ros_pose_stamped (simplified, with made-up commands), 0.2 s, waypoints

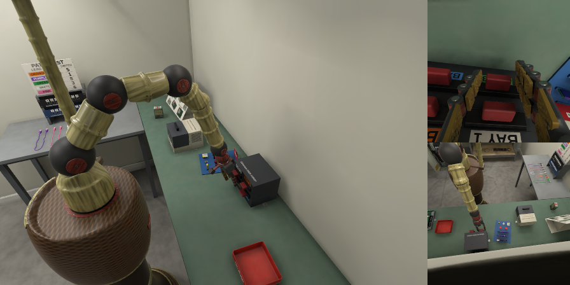R 607 297 80, 27 14 -95, -45 90 0, 55. Base. Camera 417 -609 1036, 8 79 -60, 99 -12 -2
pose: {position: {x: 0.6066, y: 0.2968, z: 0.0797}, orientation: {x: -0.226, y: 0.962, z: 0.036, w: 0.150}}
gripper: {position: 0.0547}
base: {forward: 0.0000, left: 0.0000, turn_left: 0.000}

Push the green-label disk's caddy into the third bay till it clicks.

pose: {position: {x: 0.6076, y: 0.2977, z: 0.0887}, orientation: {x: -0.225, y: 0.963, z: 0.036, w: 0.143}}
base: {forward: -0.0002, left: 0.0004, turn_left: 0.000}
